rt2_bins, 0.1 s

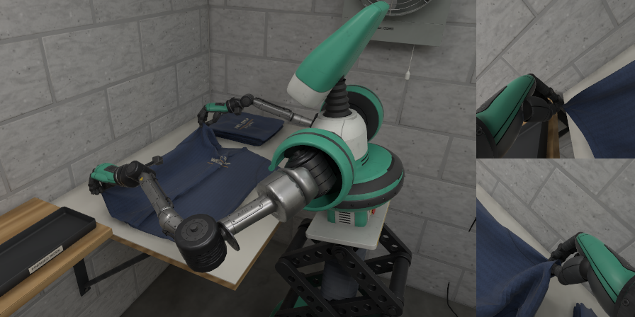R 684 -298 924, 45 17 -87, 81 32 49, 0, tips 14 45 122, 23 56 126, 5 57 126, -12 49 122, -28 51 110. L 687 278 923, 49 -3 -87, -87 5 -49, 0, tips 13 -50 122, 23 -56 127, 3 -46 123, -13 -47 122, -28 -49 110. Base. Camera -141 969 1563, 41 -78 -47, -89 -47 1

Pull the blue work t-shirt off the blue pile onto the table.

0 130 128 126 129 128 127 255 128 128 128 128 128 128 128 128 128 128 128 128 128 128 128 131 128 125 128 127 129 255 128 128 128 128 128 128 128 128 128 128 128 128 128 128 128 128 128 128
